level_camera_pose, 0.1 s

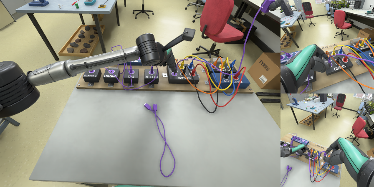R 303 87 345, -46 89 0, 0 1 100, 2, tips 13 35 125, 15 59 126, 7 45 65, -10 42 58, -22 41 53. L 139 327 405, 55 84 5, -1 7 -100, 2, tips 14 -35 125, 16 -59 127, 6 -44 65, -10 -43 58, -22 -41 52. Base. Head 0 40. Camera 399, 0 77 64, 100 0 0
R576522336454589500500501600002t500500500i500500500m500500500r500500500l500500500 L535582351555584505499507400002t500500500i500500500m500500500r500500500l500500500 B500500500 E500500

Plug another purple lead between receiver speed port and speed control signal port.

R576522336454589500500501600000t501510497i501490497m500500499l501500499 L535582351554584505499507400000t502491498i501509497 E501500
